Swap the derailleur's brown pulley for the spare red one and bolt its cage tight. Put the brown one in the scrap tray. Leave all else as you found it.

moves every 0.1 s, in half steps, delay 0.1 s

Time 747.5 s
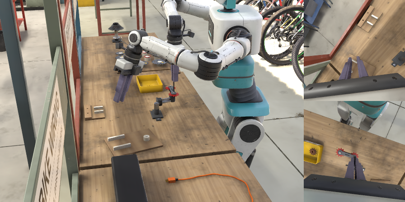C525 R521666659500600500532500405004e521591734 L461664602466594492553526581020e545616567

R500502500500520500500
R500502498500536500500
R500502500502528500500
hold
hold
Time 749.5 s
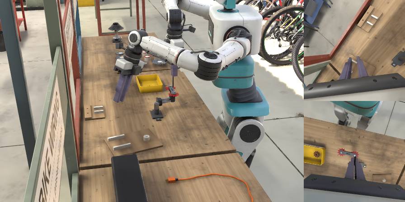C525 R520659660498600498526499404004e522587735 L461664602466594492554526580020e545616567

R449484539490412524500 L513488561512530503500
R444492542492408531500 L519482587515546506500
R444496542493406535500e493510591 L524476609518556511500
R444496542495406536500e498518598 L529474623519562513500
R444496543495406538500e503532604 L530472627520562518500
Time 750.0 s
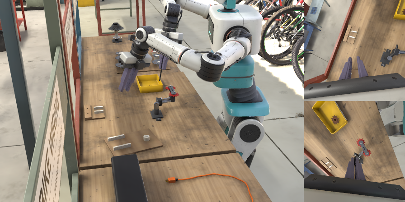C525 R506655670479596480589510455004e519588756 L466659624462591518579522557020e547617566

R443496545494408540500e511538610 L530470627524560520500
R441496547497412545500 L530470627525558525500
R441494547499414551500 L530468627524556529500
R441494547502416558500 L532468626525552531500
R438494548503420563500 L531470623525548531500
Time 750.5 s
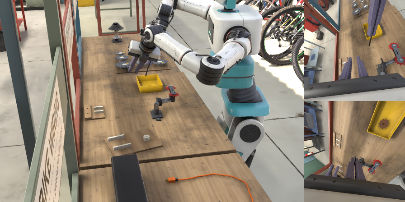C525 R490654683467583454581550532004e523599785 L475651659464574556593535513020e547620566

R441494547506428566500 L519484612522538526500e475520518
R446492544507436564500 L506502598515526520500
R458494535506454551500 L497514569509512513500
R472496522506472534500 L494518540
R487498509504488517500 L494510515502500500500
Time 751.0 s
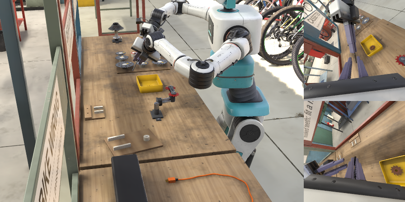C525 R476652695458565437517574565004e535610805 L478650684468558575586552496020e540626571

hold
hold
R500500500500498500500 L500500500
hold
hold
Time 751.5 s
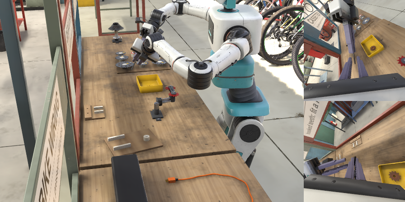C525 R475652696458564436510574567004e536611807 L477650685468558575586552497020e539627572

hold
hold
L493508513500502500500
L485518525
L484522529500502500500
L489520528
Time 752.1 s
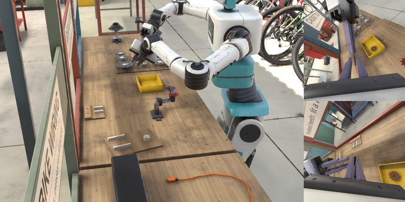C525 R475652696458564436511574567004e536611807 L476653689469558575586551496020e536628575

L490516522
L492512515
L496506507
hold
hold
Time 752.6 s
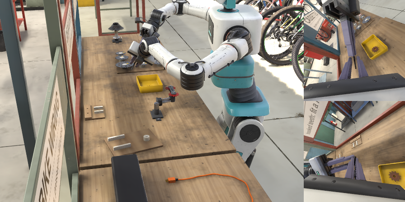C525 R475652695458564436511574567004e536611807 L474656693469558575586552495020e533630579

L500500500500500500480
hold
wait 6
R500500500500500500522
hold
hold
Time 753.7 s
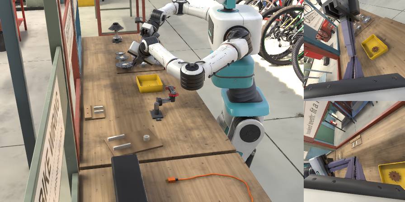C525 R475652695458564436511574566004e536611807 L474656693469558575585552495004e533630579

hold
hold
hold
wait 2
R508488510
R518476525502500500534 L501500496
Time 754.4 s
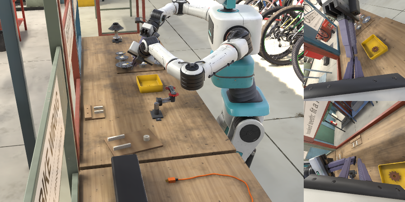C525 R475652695458564436511574566026e536611807 L474656693469558575586552495004e533630579

R535460550505504497500 L501504482496496499500
R549454568510508492500e550462538 L498510460492492498500
R558472572522514485500 L494520426485488494500
R561494569532522479500 L492528395480482491500
R561506567536526478500 L489532373476478490500
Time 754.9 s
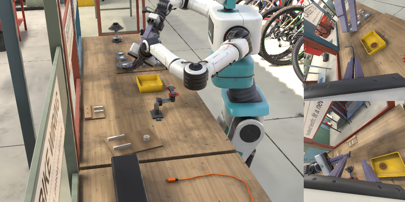C525 R486643709458572444519567572060e546604814 L473659684466563570587550497004e536628575

R561508567538528479500 L489532365474476489500e547470462
R559506569538528479500 L489532363474474489500
R556504566535526482500 L487532363474474489500
R543504548528520487500 L487534363473474491500
R527504532519514490500 L489532363475472492500
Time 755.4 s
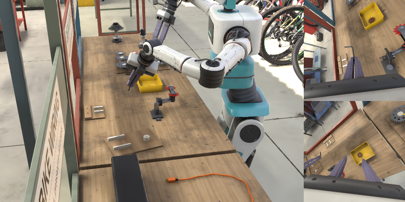C525 R502644727464591481548535580060e547593811 L469667648460580545591542507004e549623565

R513502516 L491532364475470492500
R503500505504502499500 L491532364475472494500
L489530363474472496500
L490528361474472496500
L492528362474472496500
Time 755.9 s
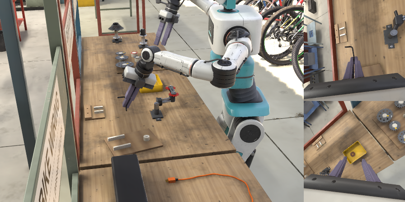C525 R506645731466594492554526580060e546590809 L466676610457589514589539522004e558621560

L493530366474472497500e509494496
L494542379477474500500
L494550402481480501500
L496552443487488501500
L499542481
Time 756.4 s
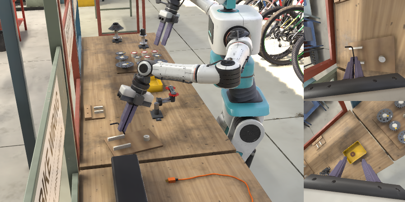C525 R506645731467594492554526580060e546590809 L464686576459590484583544534004e561621559

L500524500
hold
hold
hold
hold
L500500500
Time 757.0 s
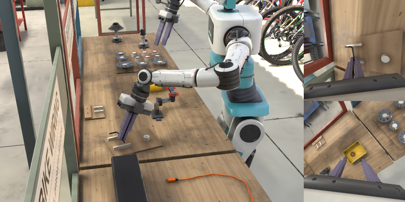C525 R506645731467594492554526580060e546590809 L464692573459589481583545534004e561623559

hold
L498500500
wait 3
L501510502
L501520502
L500520500
